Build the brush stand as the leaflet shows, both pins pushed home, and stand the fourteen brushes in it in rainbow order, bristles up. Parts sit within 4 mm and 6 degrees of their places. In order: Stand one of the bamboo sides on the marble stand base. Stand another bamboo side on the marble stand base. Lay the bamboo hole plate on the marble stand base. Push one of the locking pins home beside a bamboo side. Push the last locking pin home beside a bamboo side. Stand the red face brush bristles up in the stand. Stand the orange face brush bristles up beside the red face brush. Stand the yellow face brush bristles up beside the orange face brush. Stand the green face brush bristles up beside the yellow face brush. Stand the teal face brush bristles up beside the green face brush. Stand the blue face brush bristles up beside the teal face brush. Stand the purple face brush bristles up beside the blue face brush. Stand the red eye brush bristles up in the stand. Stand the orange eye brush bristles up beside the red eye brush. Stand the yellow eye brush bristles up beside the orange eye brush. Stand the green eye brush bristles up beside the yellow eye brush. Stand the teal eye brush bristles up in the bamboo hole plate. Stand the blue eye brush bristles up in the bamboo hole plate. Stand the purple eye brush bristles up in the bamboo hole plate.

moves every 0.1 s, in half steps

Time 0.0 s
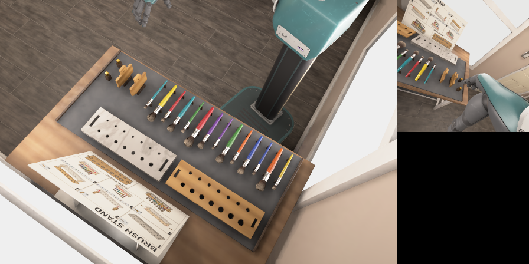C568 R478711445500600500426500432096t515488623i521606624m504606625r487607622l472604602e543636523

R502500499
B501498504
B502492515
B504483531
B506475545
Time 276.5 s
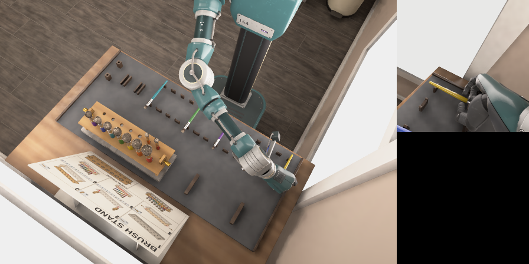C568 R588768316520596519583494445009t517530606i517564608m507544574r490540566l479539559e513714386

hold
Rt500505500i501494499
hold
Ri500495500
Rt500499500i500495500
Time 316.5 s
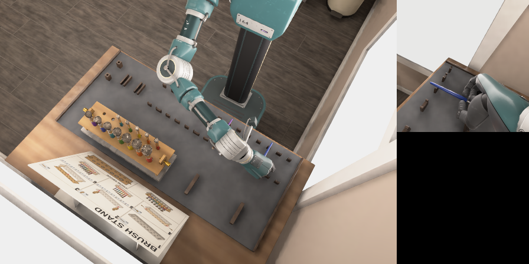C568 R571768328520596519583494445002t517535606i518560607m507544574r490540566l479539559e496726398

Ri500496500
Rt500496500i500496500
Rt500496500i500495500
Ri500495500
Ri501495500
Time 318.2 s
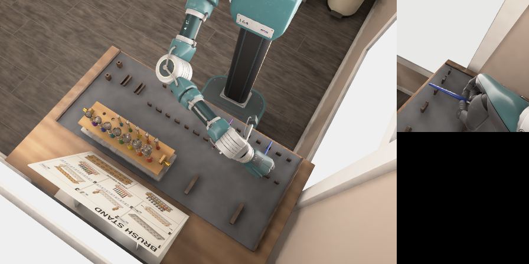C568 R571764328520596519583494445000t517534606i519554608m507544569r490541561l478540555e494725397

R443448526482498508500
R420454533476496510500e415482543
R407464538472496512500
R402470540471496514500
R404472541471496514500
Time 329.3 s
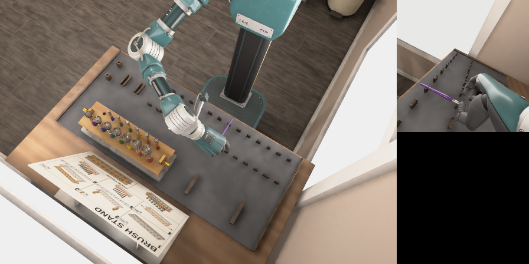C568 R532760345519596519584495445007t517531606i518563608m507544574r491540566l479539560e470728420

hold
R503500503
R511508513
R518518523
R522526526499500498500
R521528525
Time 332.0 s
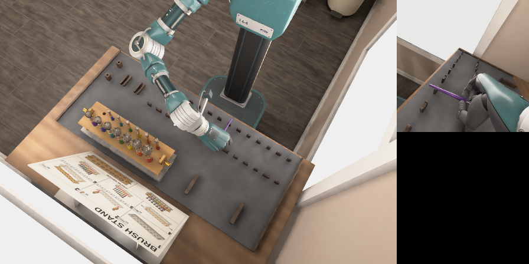C568 R537766351519596519583494445000t517534607i519553608m507544569r490541561l478540556e470732425

R467446513487498506500
R443446519479498511500
R426456525471496514500
R419464528467496515500
R417468530467496515500e453472579
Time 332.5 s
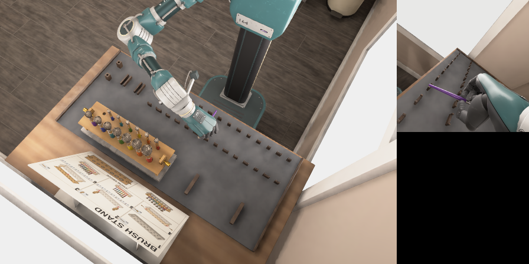C568 R520753356509600498585491449000t517534607i519553608m507544569r490541561l478540556e459726437

R417470528467496515500e458470582
R417470528467496515500
R417468528467494515500
R417468528467494515500
R417470528467496515500
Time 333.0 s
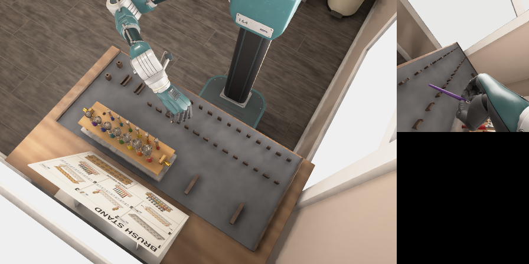C568 R496744362496594467589488456000t517534607i519553608m507544569r490541561l478540556e450718460

R419472528469496515500
R419470528467496515500
R416470526467496515500
R416472526467496515500
R416472526467496515500
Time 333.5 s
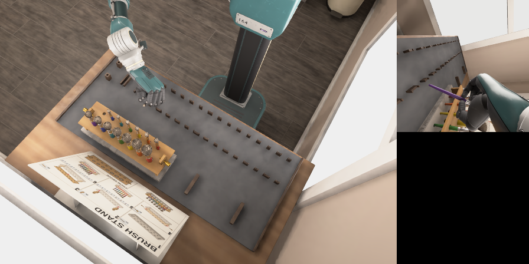C568 R474736368486580442592488462000t517534607i519553608m507544569r490541561l478540556e448707484

R418472526467494515500
R417470524465494516500e508452556
R417472524465496516500
R417472522465496516500
R424478511467494515500e512524517
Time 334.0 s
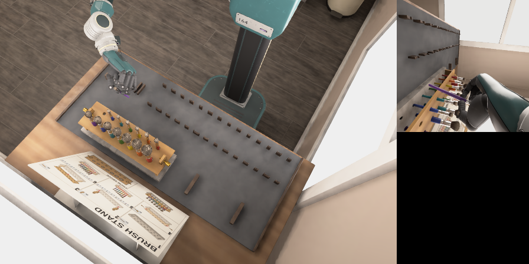C568 R448727374478553418595491469000t517534607i519553608m507544569r490541561l478540556e451696498

R435486495467496515500e517582494
R449496479471498514500e519602475
R464502468475498513500
R478502465480498511500
R488502472487498506500
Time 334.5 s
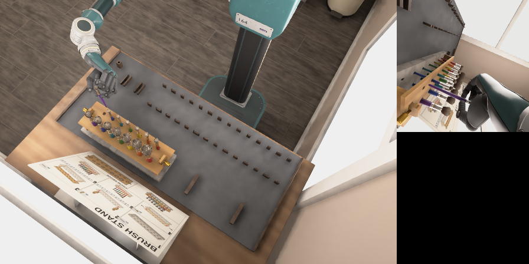C568 R434725368477528407596495474000t517534607i519553608m507544569r490541561l478540556e454716491

R492500482
R496500487
R497500492
hold
hold
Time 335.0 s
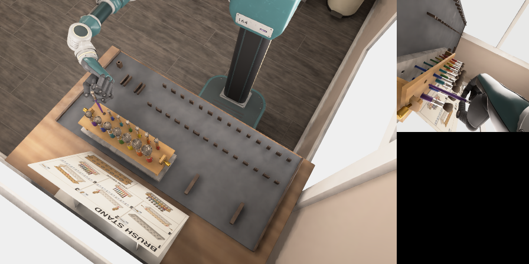C568 R432725365477526406597495475000t517534607i519553608m507544569r490541561l478540556e454719487

hold
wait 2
R506502500503500503500
R508506499508502504500
R506508500
R504510501503500501500
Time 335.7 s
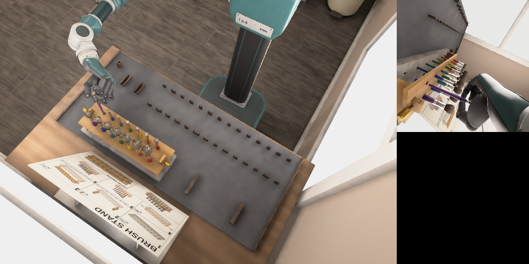C568 R433727365475529407596498474000t517534607i519553608m507544569r490541561l478540556e454718488

R503512501
R504510501
R504506501
hold
hold
hold
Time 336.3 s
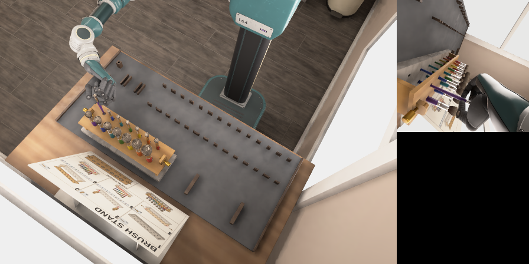C568 R433729365476529408597498474000t517534607i519553608m507544569r490541561l478540556e454719488

R502508499
R502520499e503508497
R503534501e506514498
R503540501e509520497
R502540499e511522494
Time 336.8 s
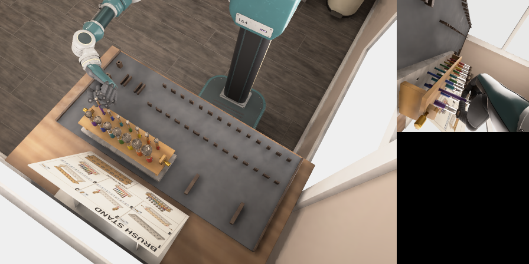C568 R433736365476529408597498474000t517534607i519553608m507544569r490541561l478540556e455722487

R502534499e508520493
R503526501e507514496
R503516501e505510496
R503512501e505508496
R503514501e503508497
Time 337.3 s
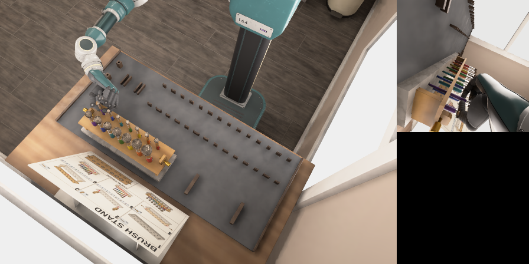C568 R433743365476529408597498474000t517534607i519553608m507544569r490541561l478540556e457725486

R503508501
hold
hold
R502500499t501501499i500498499
R502504499i500499500
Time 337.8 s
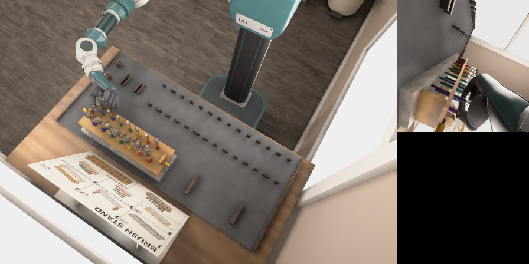C568 R433744365476529408597498474000t518534607i519553608m507544569r490541561l478540556e457726486

Rt500499500i500501500
Ri500501500
Rt500497500i500502499
Rt500497500i500503499
Rt500495501i499507500m500500501r500500501l500500501
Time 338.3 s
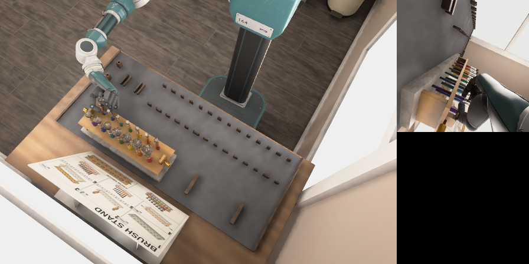C568 R433745365476529408597498474004t518531606i519556608m507544569r490541561l478540556e458726486

Rt500498500i499507500m500500502r500500502l500500502
Rr500499503
Rt500501499m500500504r500500502l500500502
Rr500500502
R504498505t500501500r500500502l501500501
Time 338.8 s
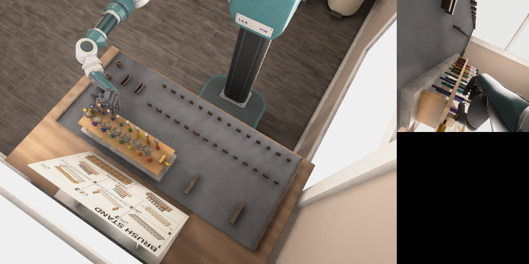C568 R433745365476529408597498474009t518530606i518563608m507544573r490540565l478540558e458726486

R506496513t500501500
R508494525t500501500l501499501e511506520
R511486539t500501500m499500501e515506531
R517480549t499496500i499504500e517498545
R522468564t499490501i499510500e524496557
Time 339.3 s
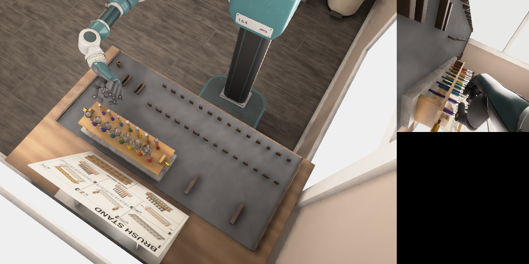C568 R435742373476529408597498474009t517530606i518564608m506544574r490540566l479539560e460726493

R527462580t499489500i499510500e530490570
R529460587e534482577
R529458587e542484574
R531458585e550496566
R530458583e553504558
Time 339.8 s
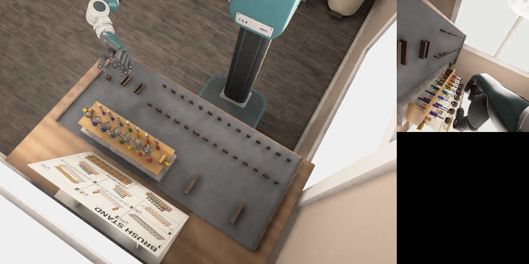C568 R443730397476529407597498474025t517519606i517574608m506544574r490540566l479539560e471723513

R526462576e552508548
R522468566e549508538
R520474552500500500500e539506529
R515480539
R511488526
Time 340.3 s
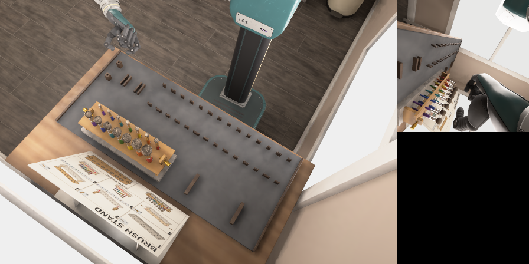C568 R448723411476529407597498474025t517519606i517574608m506544574r490540566l479539560e482724523

R507492515
hold
hold
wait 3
R501500497
hold
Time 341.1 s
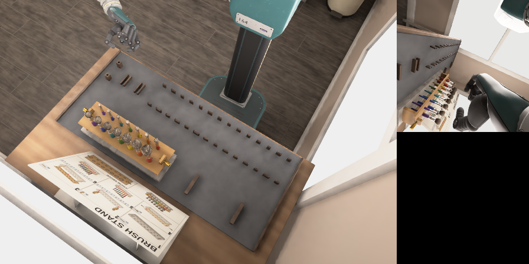C568 R448722413476529407597498474025t517519606i517574608m506544574r490540566l479539560e484725524

hold
R502500499
hold
hold
hold
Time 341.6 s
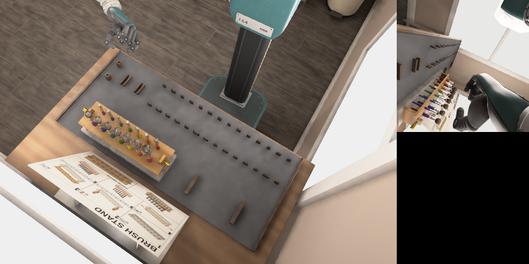C568 R448722413476529407597498474025t517519606i517574608m506544574r490540566l479539560e484725524

hold
hold
hold
hold
hold
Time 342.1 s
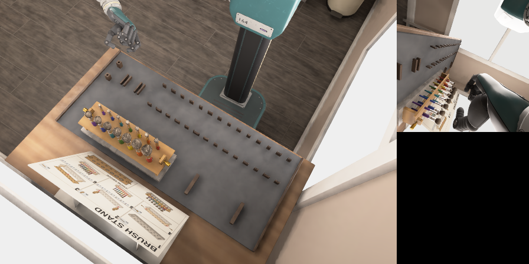C568 R448722413476529407597498474025t517519606i517574608m506544574r490540566l479539560e484725524

done
